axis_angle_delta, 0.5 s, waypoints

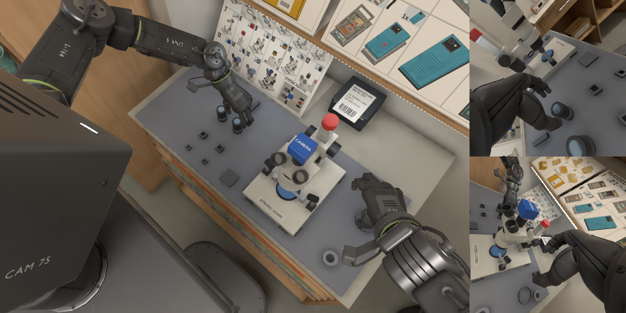R 410 -175 285, 13 13 -98, 75 64 18, 52, tips 13 7 104, 20 72 105, 5 72 105, -9 34 55, -18 33 50. L 481 218 84, 0 0 -100, -1 100 0, 51, tips 12 -8 104, 20 -71 105, 5 -71 105, -8 -34 55, -18 -33 50. Base. Camera 144 -141 883, 28 32 -91, 68 -73 -5

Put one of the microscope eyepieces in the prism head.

right position: -0.3 -5.9 -1.6; rotation: 0.14 -0.12 0.98 27.5; gripper: 5.2; thumb: 0.0 0.0 0.0; index: 0.0 0.0 0.0; middle: 0.0 0.0 0.0; ring: 0.0 0.0 0.0; little: 0.0 0.0 0.0
left position: 0.1 0.1 0.0; gripper: 5.1; thumb: 0.0 0.0 0.0; index: 0.0 0.0 0.0; middle: 0.0 0.0 0.0; ring: 0.0 0.0 0.0; little: 0.0 0.0 0.0
base: 0.0 0.0 0.0
